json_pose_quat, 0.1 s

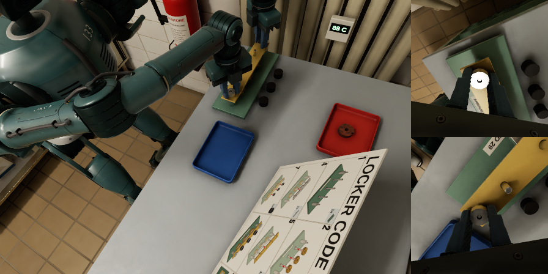R 426 172 77, 0 0 -100, 63 78 0, 23. L 434 392 76, -1 -1 -100, 78 -63 0, 23. Base. Camera 650 -254 655, -33 39 -86, 89 44 -14
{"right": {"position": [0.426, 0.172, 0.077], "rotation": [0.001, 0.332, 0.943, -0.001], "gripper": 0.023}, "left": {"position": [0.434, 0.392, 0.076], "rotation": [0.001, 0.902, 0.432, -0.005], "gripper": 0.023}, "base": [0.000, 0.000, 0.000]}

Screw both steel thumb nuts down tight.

{"right": {"rotation": [0.001, 0.325, 0.946, -0.001], "gripper": 0.038}, "left": {"gripper": 0.040}}
